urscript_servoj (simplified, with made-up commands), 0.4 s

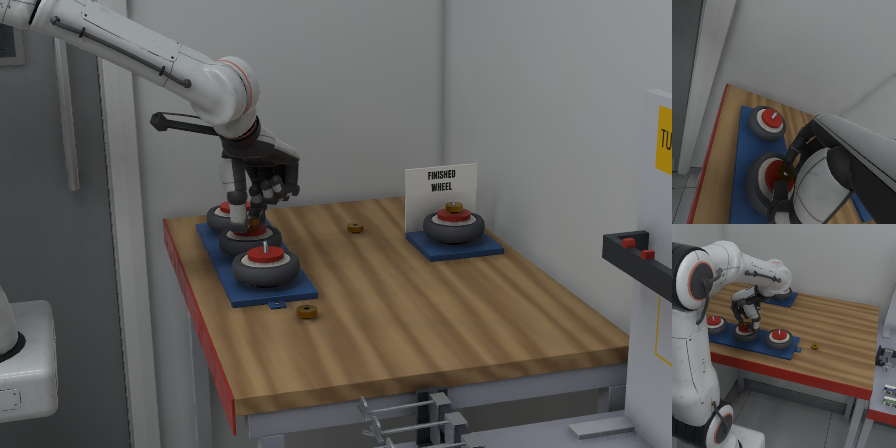R joints 6 -3 121 30 62 -109, 514 90 60, 2 4 -100, 50 86 4, 16, tips 24 40 154, 24 93 156, 9 62 105, -14 57 94, -30 56 85. Torso joints 383. Base. Camera 220 -1579 590, 24 92 -30, 97 -26 -2
servoj([0.1132, -0.0455, 2.1191, 0.5179, 1.0890, -1.9078])
rq_move(225)
set_thumb([0.024, 0.040, 0.154])
set_index([0.024, 0.093, 0.156])
set_middle([0.009, 0.062, 0.105])
set_ring([-0.014, 0.057, 0.094])
set_little([-0.030, 0.056, 0.085])
set_torso([0.383])
set_base([0.000, 0.000, 0.0000])

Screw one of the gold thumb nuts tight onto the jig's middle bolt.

servoj([0.1145, -0.0432, 2.1172, 0.5179, 1.0914, -1.9094])
rq_move(234)
set_thumb([0.025, 0.043, 0.154])
set_index([0.025, 0.087, 0.155])
set_ring([-0.014, 0.057, 0.093])
set_little([-0.030, 0.056, 0.084])
set_base([0.000, 0.000, 0.0003])
